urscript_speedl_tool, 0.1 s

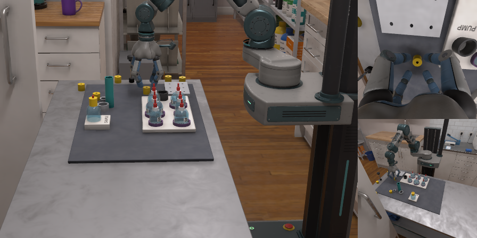R -111 683 2053, 0 100 0, -60 0 -80, 48, tips 0 -34 157, 33 0 158, 0 34 157, -34 0 157. Camera 743, 1 38 93, 100 -2 0

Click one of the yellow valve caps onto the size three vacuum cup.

speedl(in_tool([-0.001, -0.002, 0.042, 0.00, 0.00, 0.00]), a=5)
rq_move(178)
set_thumb([0.000, 0.000, 0.000])
set_index([0.000, 0.000, 0.000])
set_middle([0.000, 0.000, 0.000])
set_ring([0.000, 0.000, 0.000])
